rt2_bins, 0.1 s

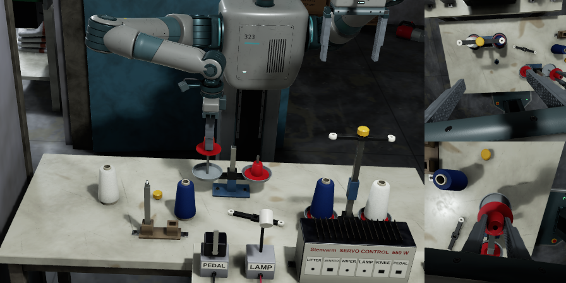R 491 -220 180, 0 0 -100, -99 10 0, 34. L 657 123 538, 0 0 -100, 0 -100 0, 128. Base. Camera 2171 -398 1169, -86 10 -50, 9 100 4

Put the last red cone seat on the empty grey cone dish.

0 128 128 128 128 128 128 198 128 128 128 128 128 128 0 128 128 128
